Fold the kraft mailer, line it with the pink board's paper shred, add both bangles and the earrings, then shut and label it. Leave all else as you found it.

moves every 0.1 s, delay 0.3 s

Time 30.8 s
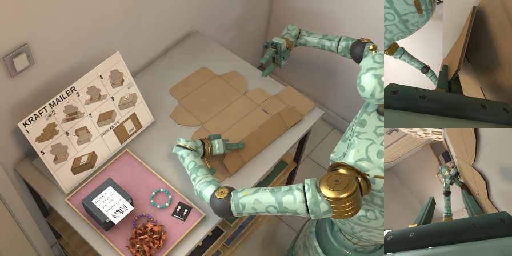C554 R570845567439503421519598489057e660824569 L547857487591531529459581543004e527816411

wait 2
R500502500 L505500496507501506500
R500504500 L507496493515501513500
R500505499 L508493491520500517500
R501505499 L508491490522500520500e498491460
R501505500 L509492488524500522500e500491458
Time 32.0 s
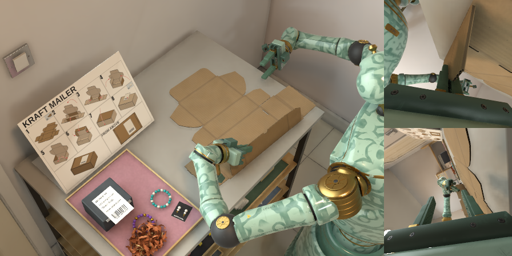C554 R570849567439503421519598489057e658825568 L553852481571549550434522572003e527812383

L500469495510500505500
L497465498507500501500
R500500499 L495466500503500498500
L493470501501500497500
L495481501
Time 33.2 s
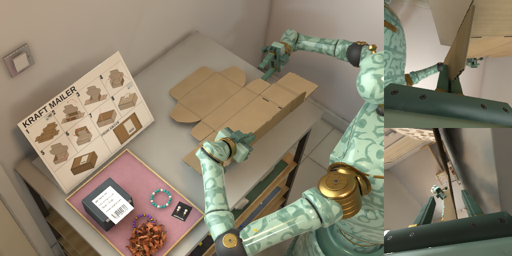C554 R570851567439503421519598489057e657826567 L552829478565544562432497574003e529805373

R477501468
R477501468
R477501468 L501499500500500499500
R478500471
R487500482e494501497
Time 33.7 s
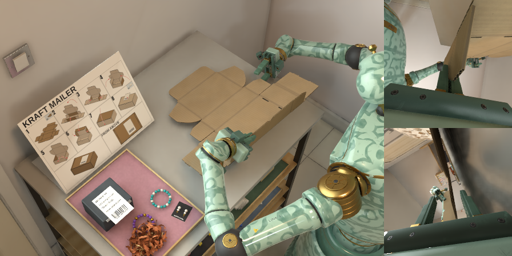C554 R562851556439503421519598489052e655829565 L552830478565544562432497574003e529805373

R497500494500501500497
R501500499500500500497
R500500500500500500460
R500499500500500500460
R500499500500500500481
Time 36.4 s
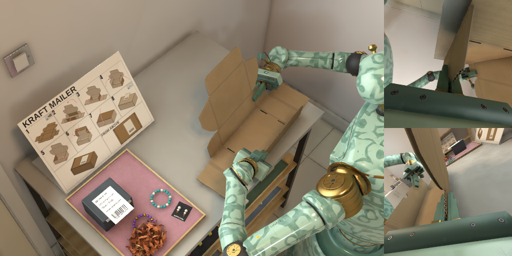C554 R559854536444517419422523558002e659834562 L564852475548550572419493559006e533809365

R503500498505500508500 L498500497500500500507
R502500498 L489505485499500499500
R501500499501500502500 L478511472498500497507
L472513466497500496500
L474512468498500497500
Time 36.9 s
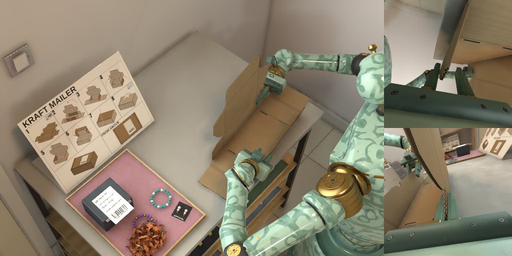C554 R561855534442518420419501559002e663835562 L564853474548550572419494558033e535809363

L484507481499500498500
L495502493
hold
hold
L483505508500501500494
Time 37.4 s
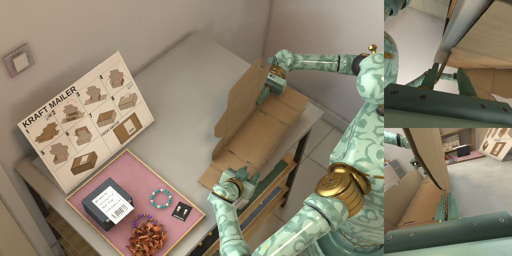C554 R561855534442518421419501559002e663835562 L552858460550550571419500558040e539806355

L468510516
R500500500 L474508524
L490502529
L502499530
L509499530e491505523
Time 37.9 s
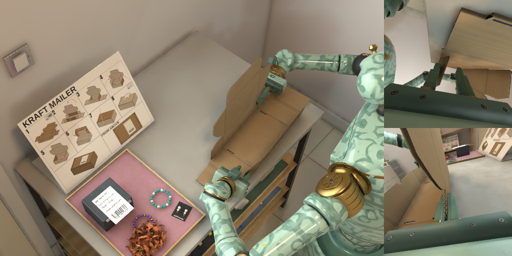C554 R561855534441518421420500560002e663835562 L545860464551550570419500559035e537809360

L519500526500500501497
L525499521
L518499511500499500500
L504499502500499500515
L483500489
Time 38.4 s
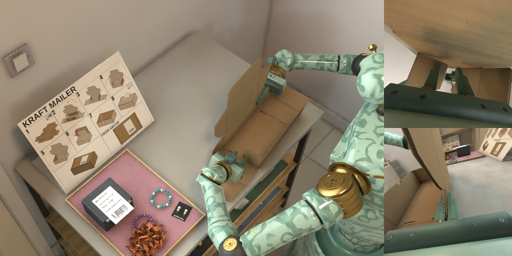C554 R561855534442518420419501559002e663835562 L548861480551550570420500560032e531814374

L465500478500500500514
L460500470
L460500468
L461500473
L462500483
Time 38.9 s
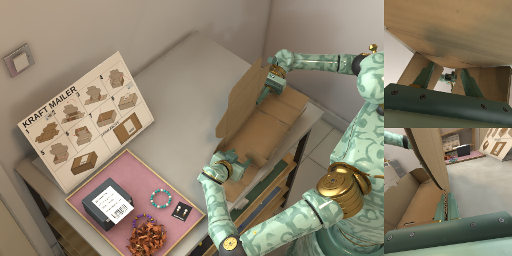C554 R561855534442518420419501559002e663835562 L541861476551550570419500559060e532813370

L462500502
L468500519
L491500530
L516499531499500500503
L532499511e501498494
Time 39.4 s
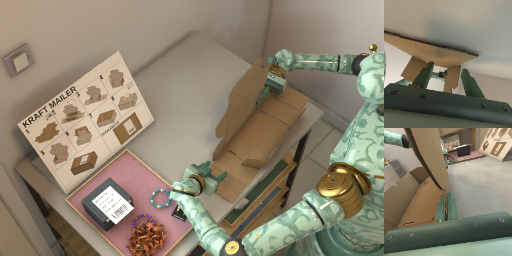C554 R561855534442518420419501559002e663835562 L520861468551550570419500559060e530813375

L537499489500500501509
L537499487
L534499498501500500504
L530499512
L528500522500500499508
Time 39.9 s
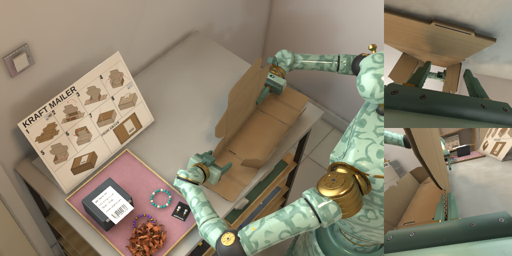C554 R561855534442518420419501559002e663835562 L531861474551551570419500559072e531813372

L524501525
L521501524500501500512
L519501523
L519501522
L517501517
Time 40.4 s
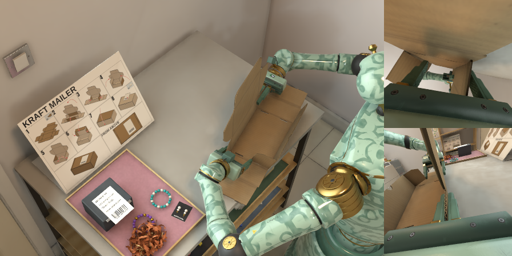C554 R562855534443518420418501558003e663835562 L545861483551550570419500558096e531815376

hold
hold
hold
hold
L510500505500507500473
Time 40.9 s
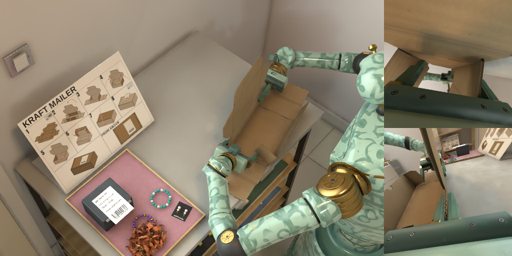C554 R563855537442519421419501559003e664834563 L548862488547550573416500555098e530817378

L504500497
L495500486499506499460
L484500472499505499479
L476498463
L478489468
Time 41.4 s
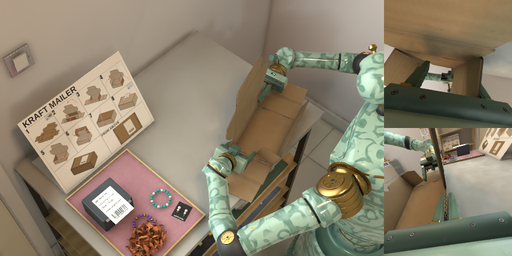C554 R563855535443519420419501558005e663835562 L547861486548550572417499556058e531816376

L486481479
L489478485
L491479487
L495487492
L499495497
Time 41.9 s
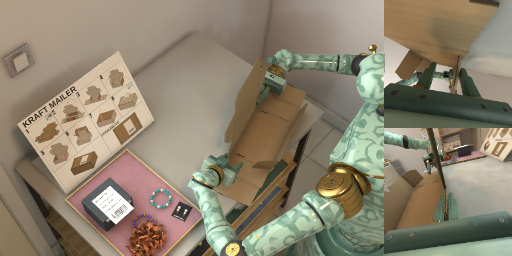C554 R561854534443517420419501558004e663835562 L537856471551550570419500559051e533810366

hold
hold
L494504505500500500515e496500508
L487509511500500500526
L486513512
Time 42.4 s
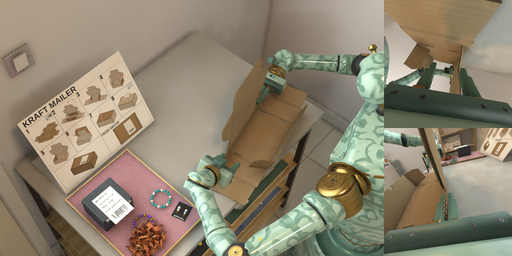C554 R561855534443517420419501558003e663835562 L535851468551550570419500559051e533808365

L488515511500500500508
L489516511
L491515510
L495509506
L498503502
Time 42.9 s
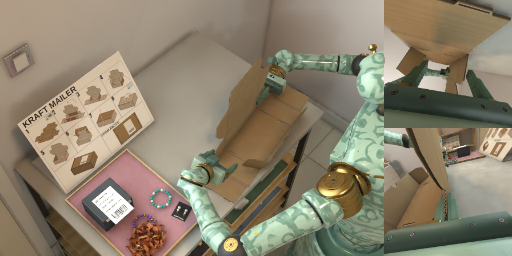C554 R561855534442517420419501559002e663835561 L529857474552550570419500559085e531812374

hold
hold
L508498496503499506516
L515496492507498510525
L515497492507498510500
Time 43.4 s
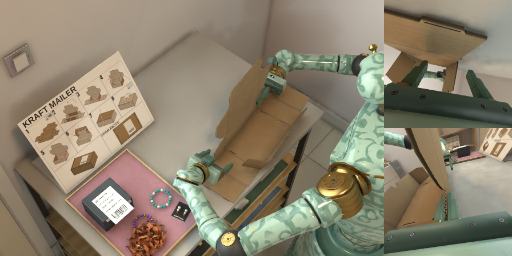C554 R561855534442517420419501559002e663835561 L527861476551550570419500559085e530814376

L511500494505499507500
L506506497503500503500
L502509499
L500506500
hold
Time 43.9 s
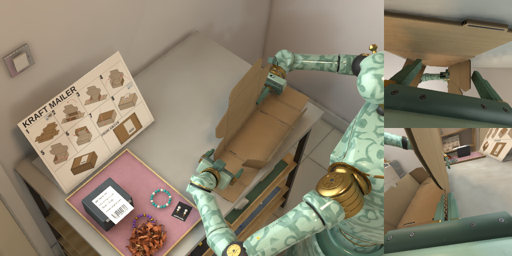C554 R561855534442517420419501559002e663835561 L533861473542550576419483556110e534812367

L501503500500500501500
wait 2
L501504500
L501505500500500502491
L503506499500501502500
L504506498500502502488
L506506498499504502500
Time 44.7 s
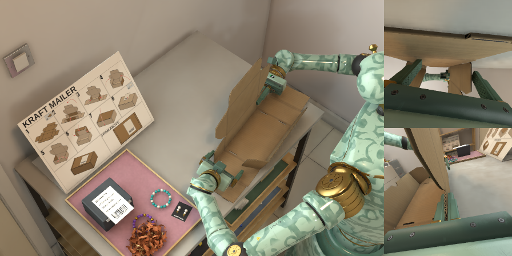C554 R561855534442518420419501559002e663835562 L533862473543549576419484556109e534814367

L508505498499506503489
L509506498499508503500
L509506497499508502489
L509506497499508502500
L508506497499509503491
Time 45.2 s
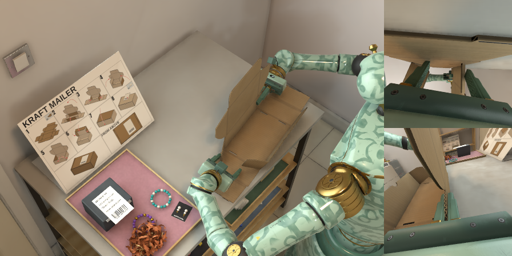C554 R561855534442518420419501559002e663835562 L535863472547550573423484562076e534814369

L508506497498509503500
L507506498498507502500
L504506499499504502500
hold
hold
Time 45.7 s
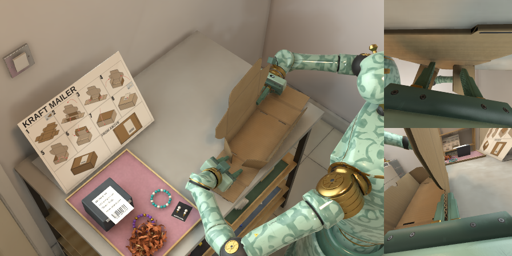C554 R561855534442518420419501559002e663835562 L539863471557552564433484572055e532814372

L502505499499501501503
L503501498497500498503
L504497498495499494500
L505492499494498492500
L505489501494497492500
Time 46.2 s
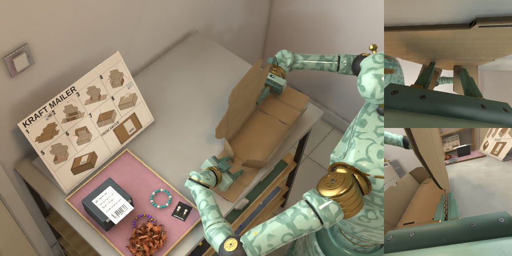C554 R561855534442518420419501559002e663835562 L540864471559552562435485574058e532814372

L508493506496492495500
L512498513499487498510
L513501518500487500500
L513501522500489500516e499502504
L513501524501493500500e496503512
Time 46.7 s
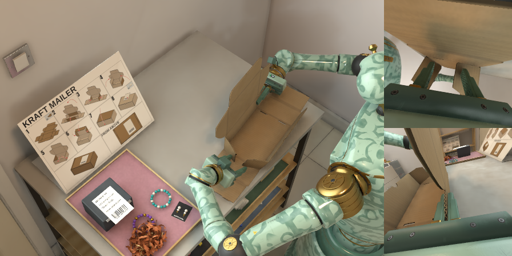C554 R561855534442517420419501559002e663835562 L543861473559551563426500568068e532813371

L512501525501497500512
L514502524
L515502521
L509501513
L503500504
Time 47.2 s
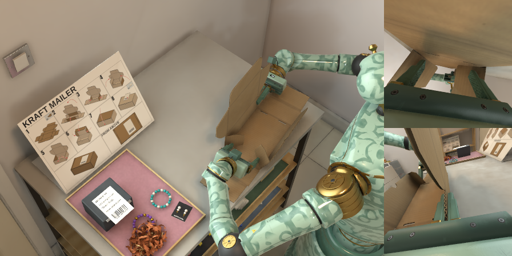C554 R561855534442517420419501559002e663835562 L549861485549550571418500557096e530816377

hold
hold
hold
L499500498500500500490
L493500490500500500490
